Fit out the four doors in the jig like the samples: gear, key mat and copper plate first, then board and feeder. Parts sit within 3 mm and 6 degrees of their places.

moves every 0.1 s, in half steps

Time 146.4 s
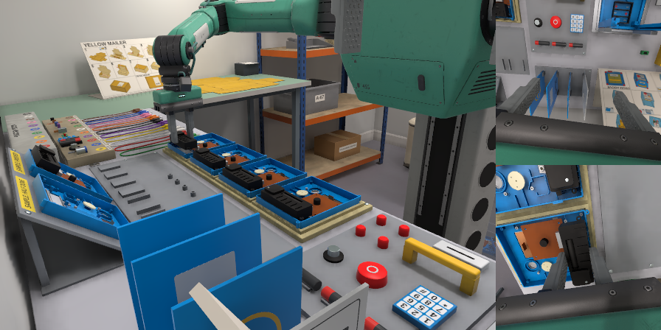C521 R457567471500600501417501444033e478491559 L526504312500600501546501411110e615472295

hold
hold
R501502502
R502508503503500501500
R502512503
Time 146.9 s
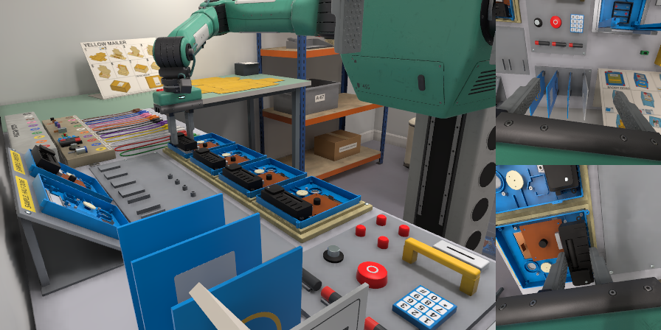C521 R457568471500600502417501444033e477492558 L526504312500600501546501411110e615472295

R500512500
R500506500
hold
hold
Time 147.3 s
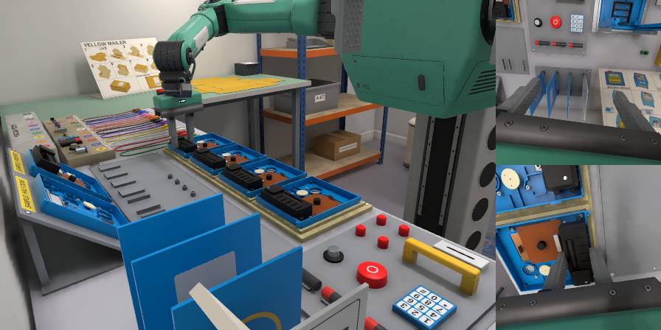C521 R457570471500600502417501444033e477492558 L526504312500600501546501411110e615472295

R501498502500500500510
R501498502500500500507
hold
hold
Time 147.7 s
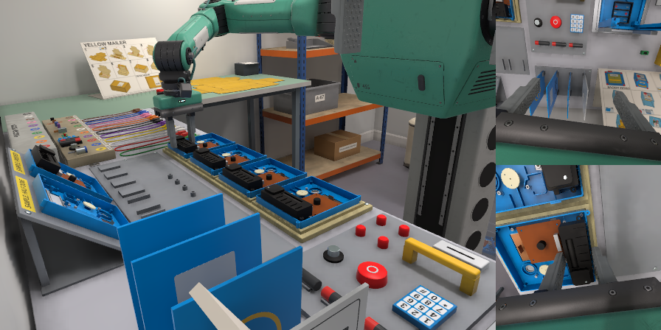C521 R457570471500600502417501444040e477492558 L526504312500600501546501411110e615472295

R503496501
R503486501
R503472501
R501452502
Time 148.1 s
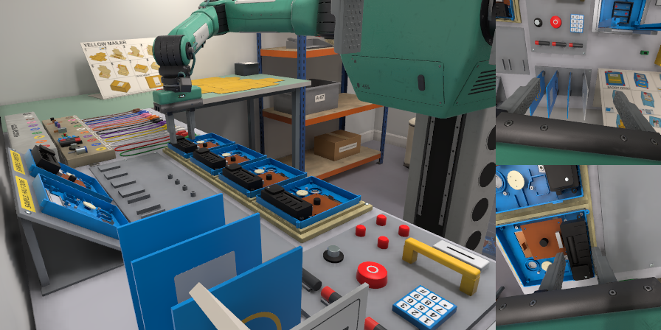C521 R457565471500600502417501444040e478491558 L526504312500600501546501411110e615472295

R505434504500500500530e505474504
R514418510
R529412517
R549430532
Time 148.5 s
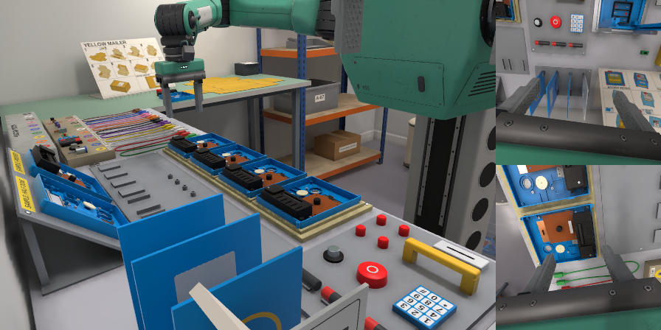C521 R461548473500600501417501444070e481486562 L526504312500600501546501411110e615473295

R568456546
R569480547
R560496541
R545500530
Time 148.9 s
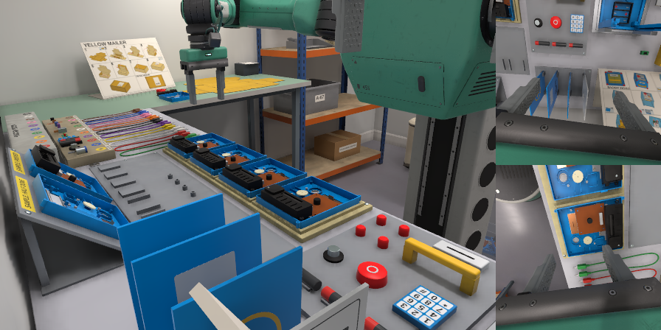C521 R475545483500600501417501444070e489488573 L526504312500600501546501411110e615473295

R531500520
R517500510
hold
hold
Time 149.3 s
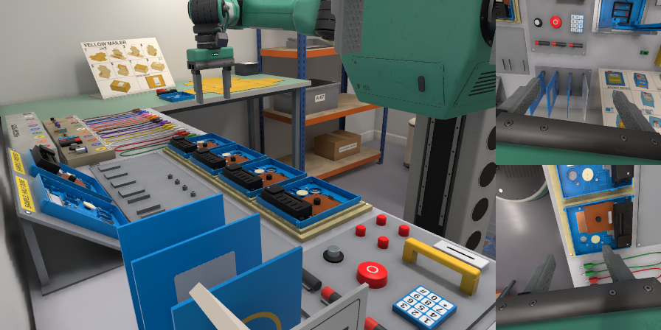C521 R477545484500600502417501444070e492489576 L526504312500600501546501411110e615473295

hold
hold
hold
hold
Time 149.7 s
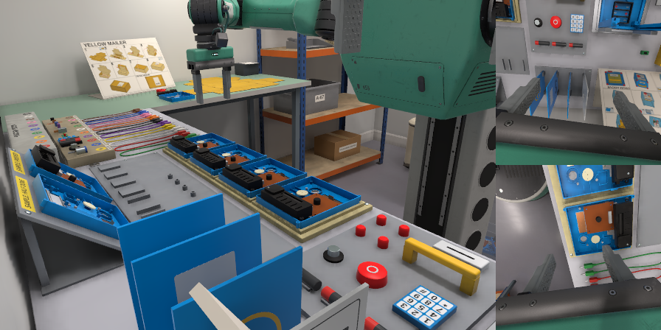C521 R477545484500600502417501444070e492489575 L526504312500600501546501411110e615473295

hold
hold
hold
hold
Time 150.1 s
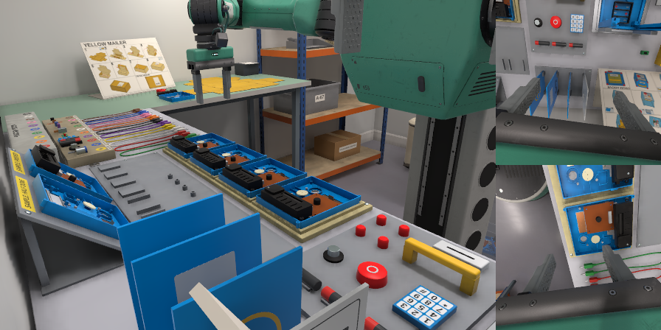C521 R477545484500600502417501444070e492489575 L526504312500600501546501411110e615473295

done
